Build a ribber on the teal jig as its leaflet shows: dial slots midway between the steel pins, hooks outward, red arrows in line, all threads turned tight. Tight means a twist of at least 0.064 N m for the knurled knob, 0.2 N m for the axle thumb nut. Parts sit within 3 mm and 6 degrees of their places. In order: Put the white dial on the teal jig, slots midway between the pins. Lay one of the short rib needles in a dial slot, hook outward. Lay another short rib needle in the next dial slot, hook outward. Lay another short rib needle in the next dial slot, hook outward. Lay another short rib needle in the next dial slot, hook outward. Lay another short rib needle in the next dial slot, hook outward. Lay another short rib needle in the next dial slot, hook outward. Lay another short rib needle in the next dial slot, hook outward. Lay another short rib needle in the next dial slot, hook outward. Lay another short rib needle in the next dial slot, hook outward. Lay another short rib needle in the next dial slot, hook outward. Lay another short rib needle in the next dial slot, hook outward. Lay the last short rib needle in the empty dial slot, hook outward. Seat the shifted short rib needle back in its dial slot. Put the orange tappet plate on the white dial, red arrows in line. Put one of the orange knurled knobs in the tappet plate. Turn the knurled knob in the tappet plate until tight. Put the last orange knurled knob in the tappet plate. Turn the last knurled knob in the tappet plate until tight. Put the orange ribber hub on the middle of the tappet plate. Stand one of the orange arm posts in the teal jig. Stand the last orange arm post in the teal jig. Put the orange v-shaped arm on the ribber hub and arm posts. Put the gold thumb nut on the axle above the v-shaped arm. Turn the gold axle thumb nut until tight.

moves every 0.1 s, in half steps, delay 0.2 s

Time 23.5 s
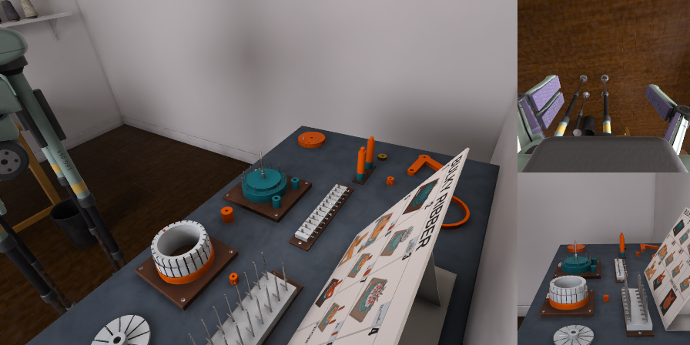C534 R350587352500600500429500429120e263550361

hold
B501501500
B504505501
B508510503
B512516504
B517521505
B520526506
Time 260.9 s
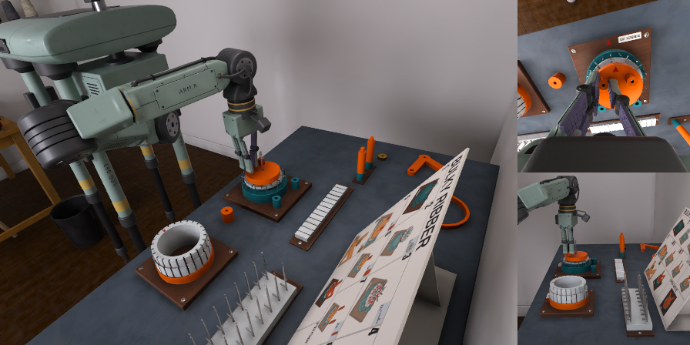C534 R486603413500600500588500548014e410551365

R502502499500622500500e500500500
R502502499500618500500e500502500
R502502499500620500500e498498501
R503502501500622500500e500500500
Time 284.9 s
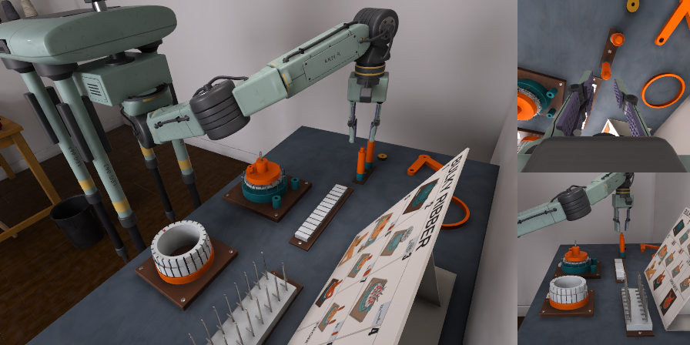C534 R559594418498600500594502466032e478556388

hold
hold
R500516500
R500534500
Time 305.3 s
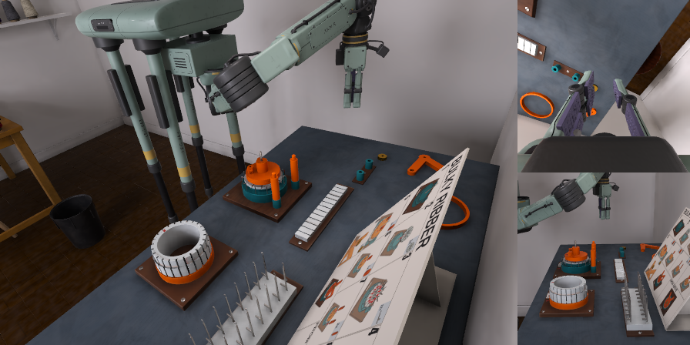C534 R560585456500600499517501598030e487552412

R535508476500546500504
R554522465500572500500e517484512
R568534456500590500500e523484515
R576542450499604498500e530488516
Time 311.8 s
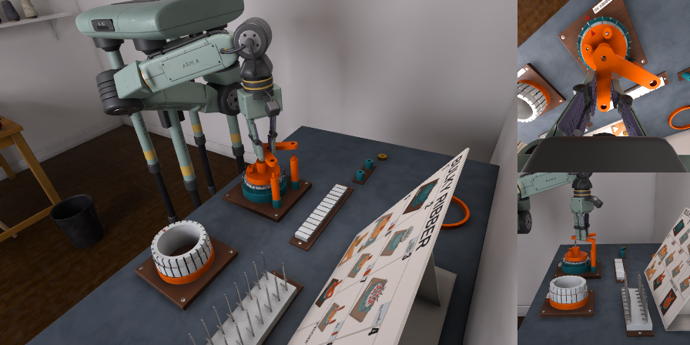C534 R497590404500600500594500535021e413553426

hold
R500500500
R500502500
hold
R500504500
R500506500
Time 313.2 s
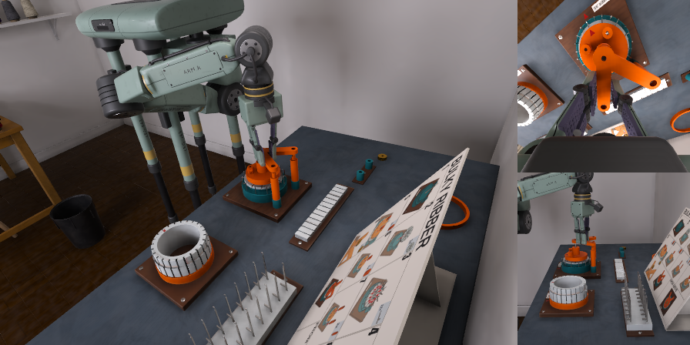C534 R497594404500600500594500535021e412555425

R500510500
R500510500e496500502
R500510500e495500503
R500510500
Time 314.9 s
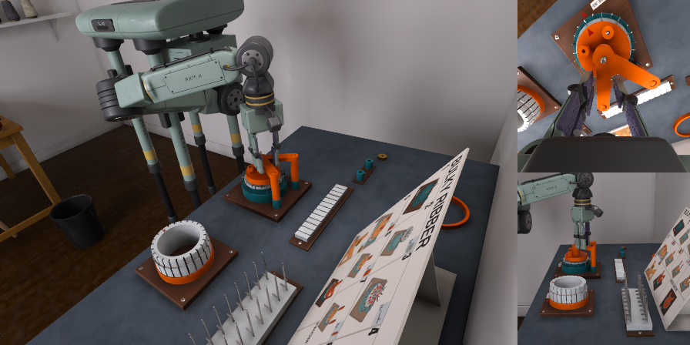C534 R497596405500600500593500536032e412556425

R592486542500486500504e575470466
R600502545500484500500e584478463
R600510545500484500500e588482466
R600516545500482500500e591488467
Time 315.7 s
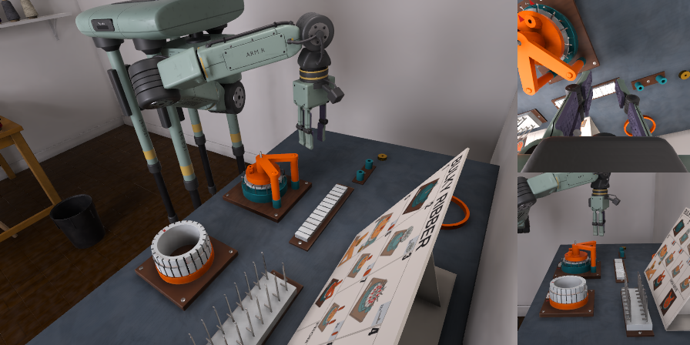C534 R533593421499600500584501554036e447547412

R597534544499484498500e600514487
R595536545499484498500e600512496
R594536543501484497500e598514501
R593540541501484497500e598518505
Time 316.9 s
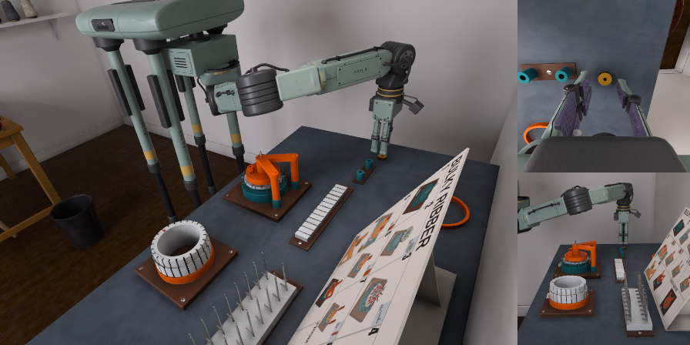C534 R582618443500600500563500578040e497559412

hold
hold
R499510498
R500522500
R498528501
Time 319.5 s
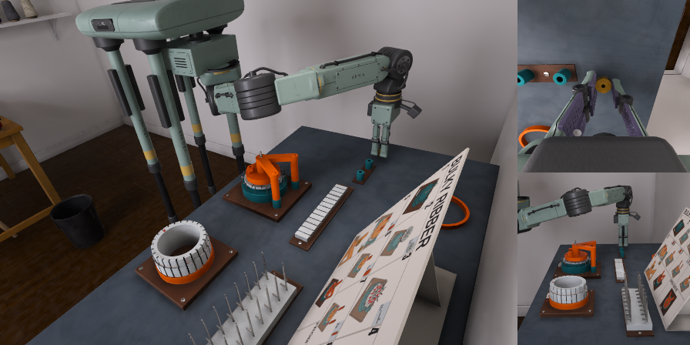C534 R578616442501600500561500579022e493558411

R405442470501488502500
R401450470501488502500e402484490
R400456469501488502500e399488494
R397458468499488503500e399494498
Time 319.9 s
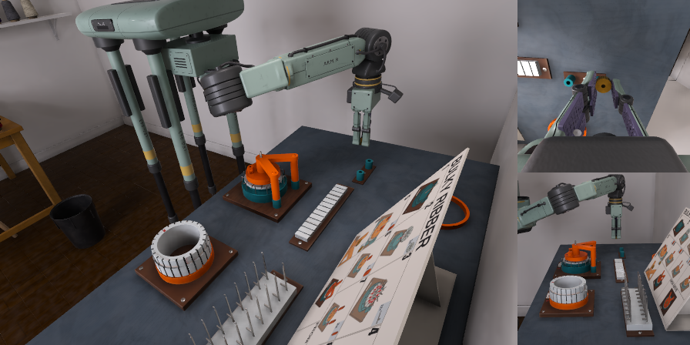C534 R560604436501600500554499584022e474553408

R397462468499488503500e399500503
R393464468501488502500e394508507
R395466467501488502500e399514511
R392468466501488502500e403518516
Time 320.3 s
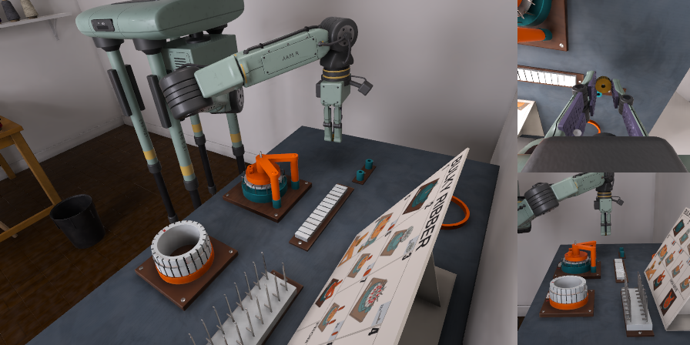C534 R538595429501600500547500588022e452553409

R395470467501488502500e405522520
R390472467501486502500e395508536
R390476467501486502500e395496549
R390480467500488504500e401508548
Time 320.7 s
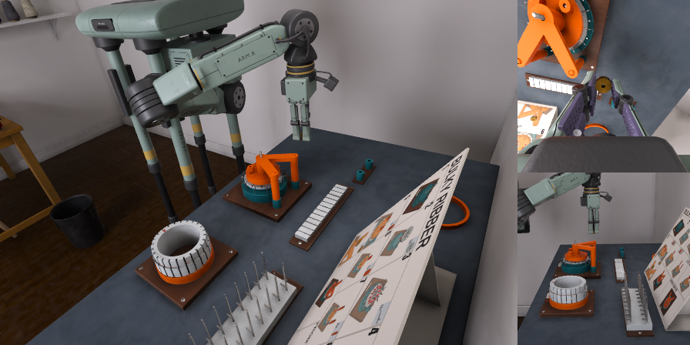C534 R516589423502600500538499592022e430557414

R392486466501488502500e408514554
R407500470501490502500e418508556
R432518480501492502500e441516540
R461524488
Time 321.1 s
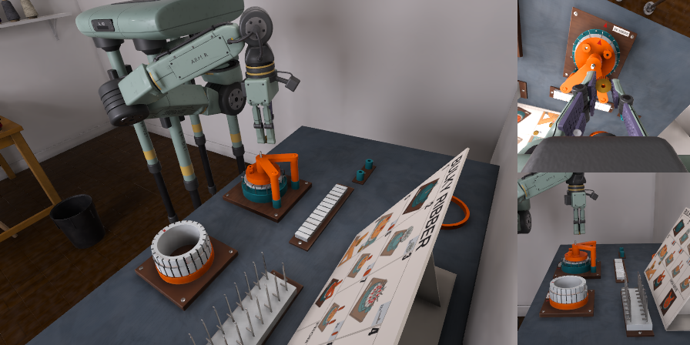C534 R496586416501600500531500595022e414558422

R484518494
R496506497
R500502500
hold
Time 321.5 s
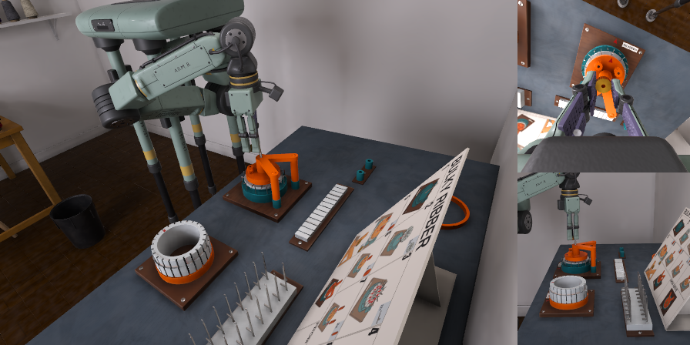C534 R489589414500600500529500596022e406561427

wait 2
R503500501
R507500501
R511500499
R513500498
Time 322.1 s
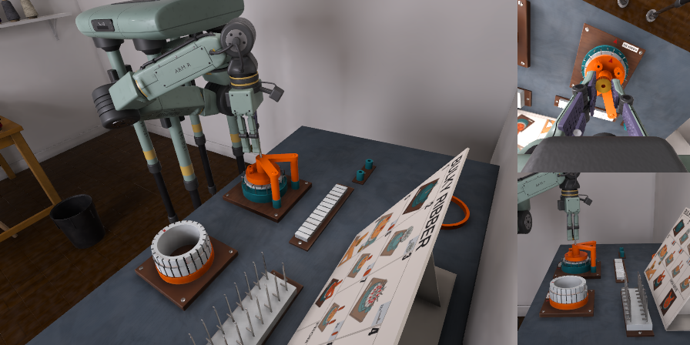C534 R490590414500600500529500596022e407561427

R512500501
R512500501
R509502500
hold
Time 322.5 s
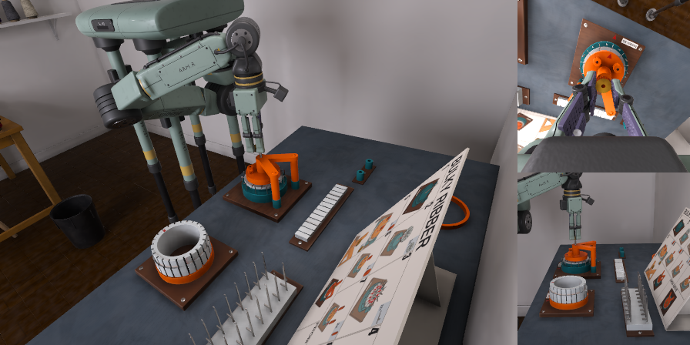C534 R492590414500600500529500596022e409561426

R502504499
R500506500
R500510500
R500510500e496502502
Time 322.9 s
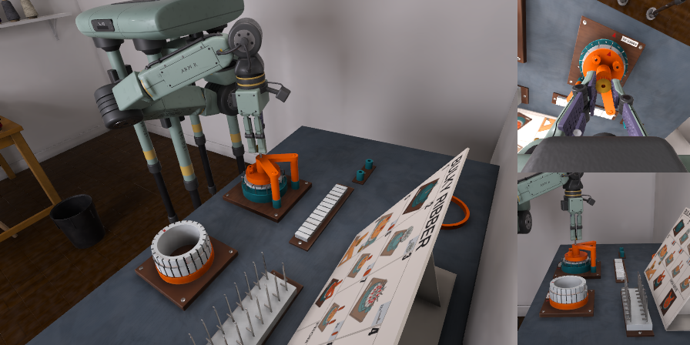C534 R493591414500600500529500596022e409561425

R500508500e497498504
R500508500
R500508500
R500510500
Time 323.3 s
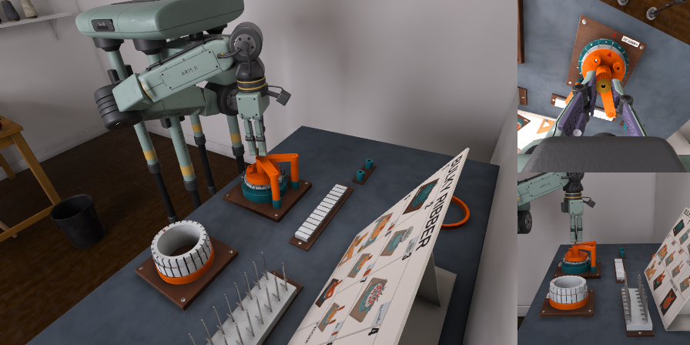C534 R493593414500600500529500596022e408562425

R500508500
R500508500
R500508500
R500500500
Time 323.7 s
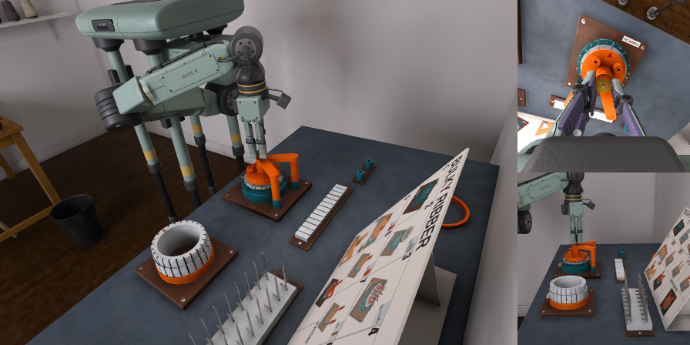C534 R493594414500600500529500596022e408563425

hold
hold
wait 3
R500502500500546500500e494476514
R500502500500592500500e488450530
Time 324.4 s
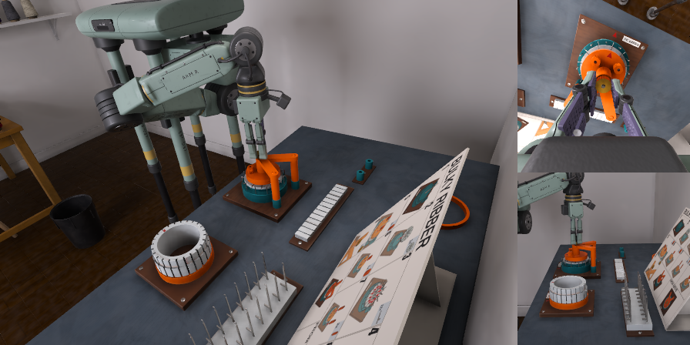C534 R493594414500600500529500596022e408563425

R500502500498614501500
R498502501498614501500e492442537
R498502501500616500500e494462525
R498502501500614500500e500488509
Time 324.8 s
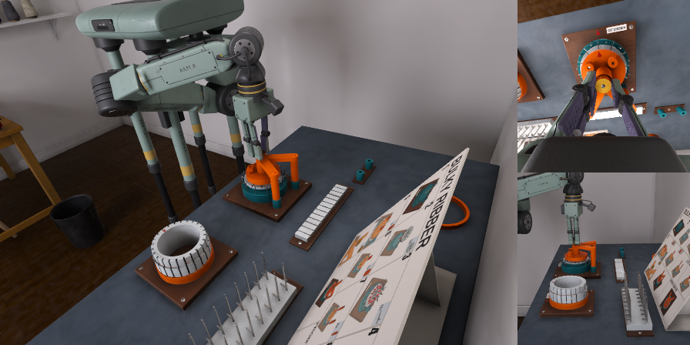C534 R493594414501600500586500551022e406552432

R498502501501614502500e500492504
R498502501501618502500e500498500
R498504501500616500500e500508496
R498504501500614500500e499512494
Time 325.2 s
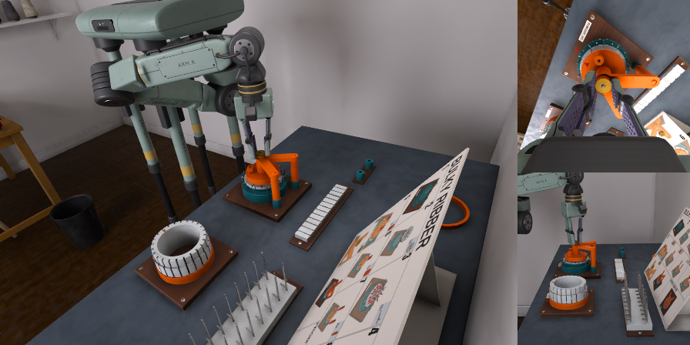C534 R493594414500600500595500470022e406550433

R498504501500616500500e500500500
R498504501500616500500e499496503
R498504501500614500500e500502500
R498504501500616500500e498502501
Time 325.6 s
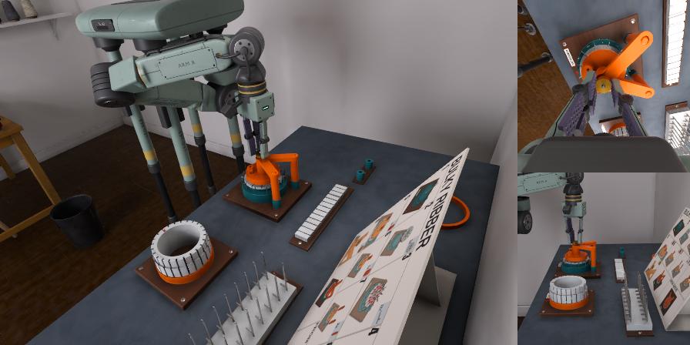C534 R493594414500600499542499409022e406550433

R498504501500614500500e500502500
R498504501500616500500e499504498
R499504503500614500500e500508496
R499504503500618500500e500502500
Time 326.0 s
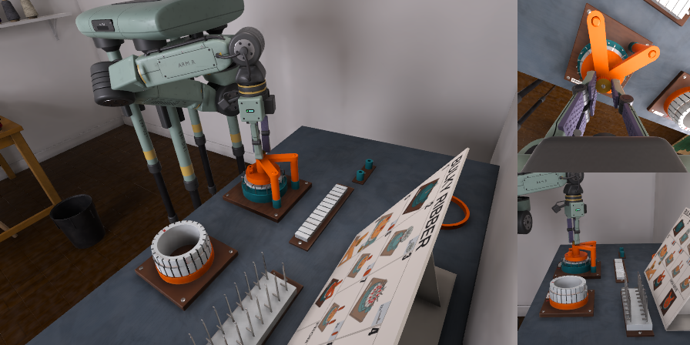C534 R493595414500600500461500408022e406550433

R499504503500618500500e499498503
R499504503500616500500e499502498
R499504503500616500500e499502498
R501504502500614500500e499504498
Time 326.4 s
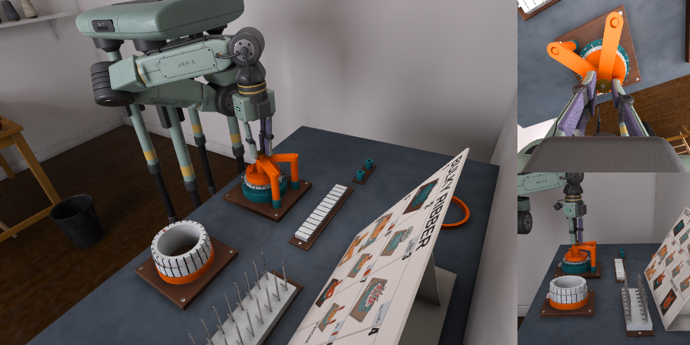C534 R493595414500600500405500470022e406550433

R501504502500616500500e500502500
R500504500500614500500e498508496
R500504500500616500500e497504499
R500504500500616500500e497498504
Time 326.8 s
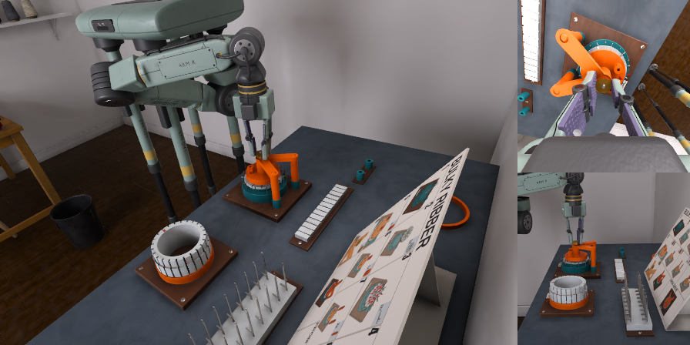C534 R493595414500600500414500550022e406550433

R500504500500618500500e497496504
R500504500500608500500e498500501
R500504500500568500500
R500504500500526500500e499504498
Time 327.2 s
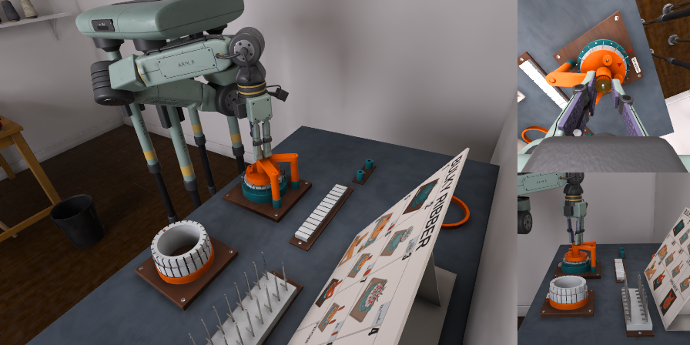C534 R493595414500600500478500598022e406549433

hold
hold
R500500500500500500500
hold
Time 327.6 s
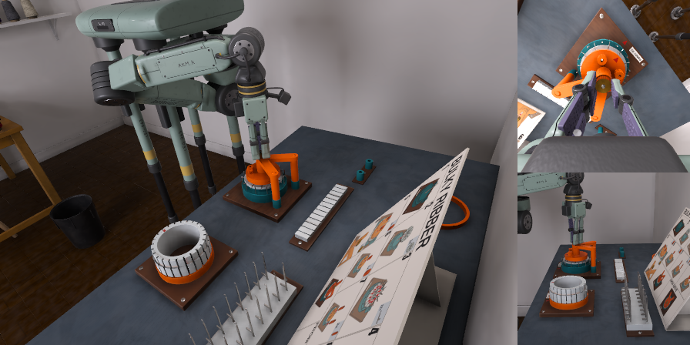C534 R493595414500600501490499600022e406549433

hold
hold
R500500500500500500510
R500500500500500500507
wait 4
R500500500500496500500
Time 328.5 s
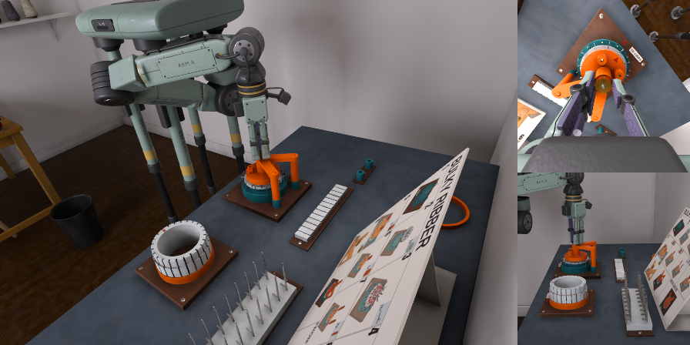C534 R493595414500600501490499600030e406549433

R500500500500460500500
R500502500500414500500e504544471
R500502500500386500500e502532481
R500500500500378500500e502516490
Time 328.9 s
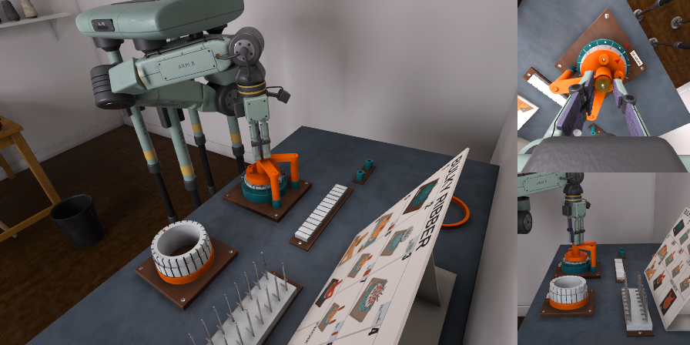C534 R493595414500600501462500592030e406554430

R500500500500380500500e503512492
R500500500500380500500e500506496
R500502500500380500500e500492504
R500500500500378500500e499496503
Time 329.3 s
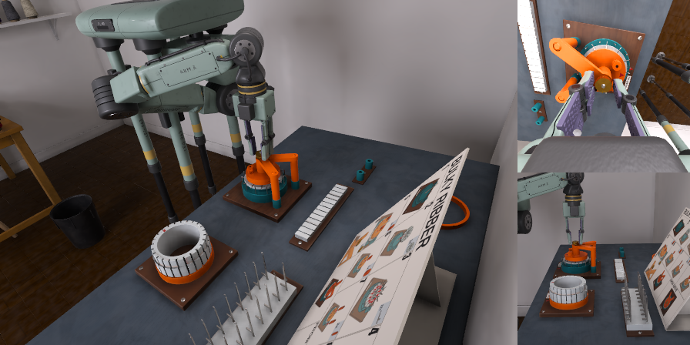C534 R493595414500600500405500530030e407557429

R500500500500380500500e501506497
R499500498500380500500e502502499
R499500498500380500500e500500500
R500500500500378500500e499494503
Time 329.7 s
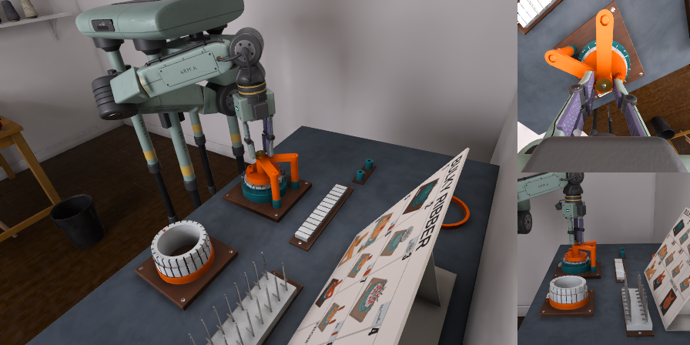C534 R493595414500600500416500445030e407557429

R500500500500380500500e500500500
R498500501500378500500e501498502
R500500500500378500500e500500500
R500500500500380500500e503504496
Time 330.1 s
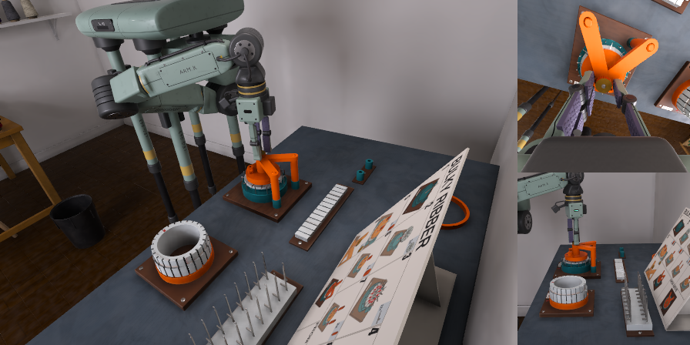C534 R493595414500600500490500401030e407557429

R500500500500378500500e501504497
R500500500500380500500e500492504
R500500500500380500500e500492504
R500500500500380500500e501506497
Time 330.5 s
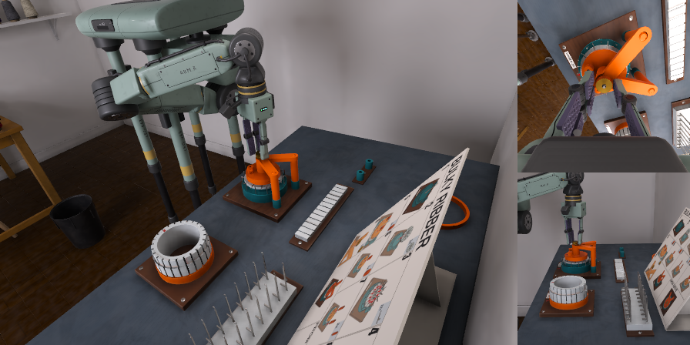C534 R493595414500600500570500429030e407556429

R500500500500378500500e501504497
R500500500500382500479e498498501
R500500500500420500500e498490505
R500500500500464500500
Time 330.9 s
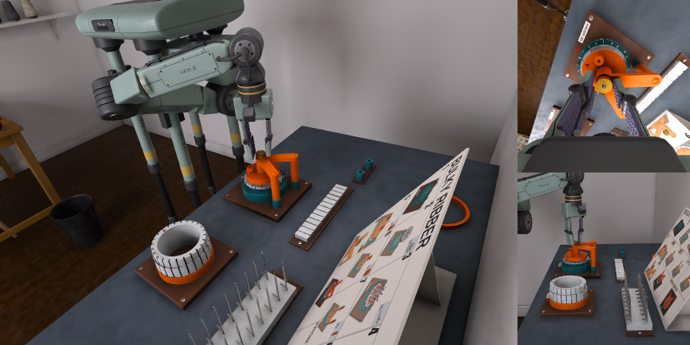C534 R493595414500600500600500507030e407557429

hold
hold
hold
R500500500500504500500
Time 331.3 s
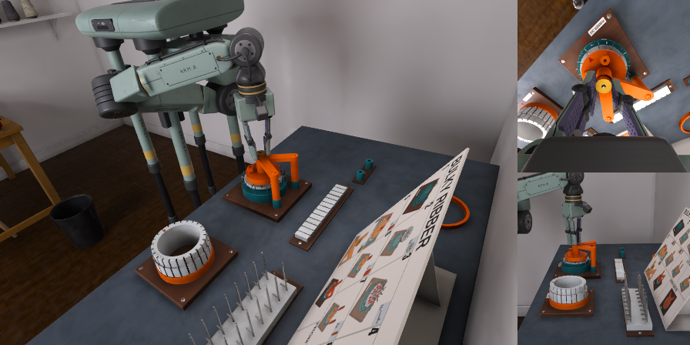C534 R493595414500600500597500523023e407556429

R500500500500540500500e496476515
R500500500500586500500
R498500501500614500500e496466524
R498500501500620500500e498494505
